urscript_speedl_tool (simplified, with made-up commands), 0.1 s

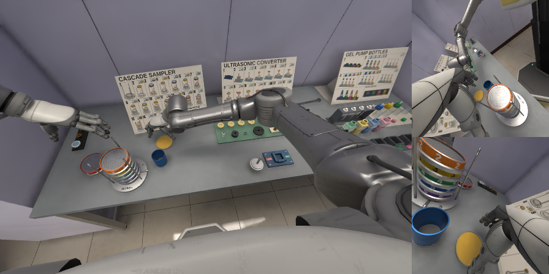R -221 619 452, -1 100 0, -98 -1 20, 103, tips 9 -9 134, 25 110 136, 7 110 136, -11 111 132. L -406 413 292, -1 100 2, -98 0 -19, 104, tips 6 29 124, 25 -129 125, 6 -129 125, -11 -129 121. Base. Camera 1484, 0 81 59, 100 0 0

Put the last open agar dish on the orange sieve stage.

right: speedl(in_tool([0.000, 0.000, 0.000, 0.00, 0.00, 0.00]), a=5)
right: rq_move(2)
right: set_thumb([0.000, 0.000, 0.000])
right: set_index([0.000, 0.000, 0.000])
right: set_middle([0.000, 0.000, 0.000])
right: set_ring([0.000, 0.000, 0.000])
left: speedl(in_tool([-0.092, 0.196, 0.055, 0.04, -0.01, 0.03]), a=5)
left: rq_move(1)
left: set_thumb([0.000, 0.000, 0.000])
left: set_index([0.000, 0.000, 0.000])
left: set_middle([0.000, 0.000, 0.000])
left: set_ring([0.000, 0.000, 0.000])
set_base([0.000, 0.000, 0.00])
